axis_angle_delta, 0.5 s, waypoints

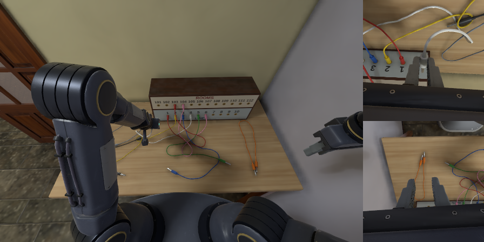R 239 -391 382, 11 1 -99, -10 99 0, 29. L 501 156 147, 50 -2 -87, 4 100 0, 12. Base. Head 0 52. Camera 46 -1 772, 61 0 -79, 0 -100 0

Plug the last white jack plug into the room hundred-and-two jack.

right position: 0.0 -0.1 0.0; rotation: 0.88 -0.45 0.15 0.1
left position: 6.2 -7.3 2.7; rotation: 0.09 -0.01 1.00 3.5; gripper: 0.0
base: 0.0 0.0 0.0
